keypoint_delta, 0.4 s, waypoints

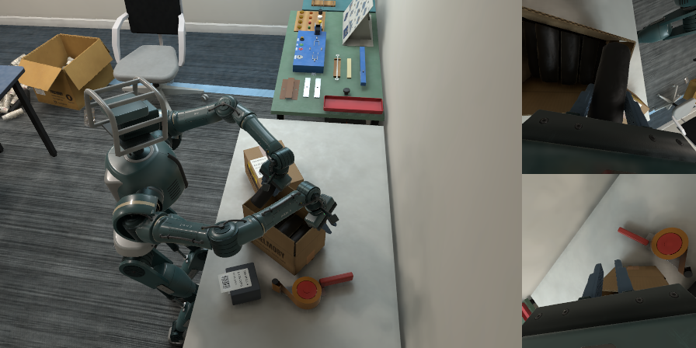R 194 1214 866, 41 91 2, -59 28 -76, 22. L -12 1196 1037, -22 95 22, -69 -31 65, 51. Base. Camera 1496, -3 73 68, 100 4 0

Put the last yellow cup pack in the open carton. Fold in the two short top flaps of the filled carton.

R501500500497502497502499503 L505593509490500483484497489 B500500500
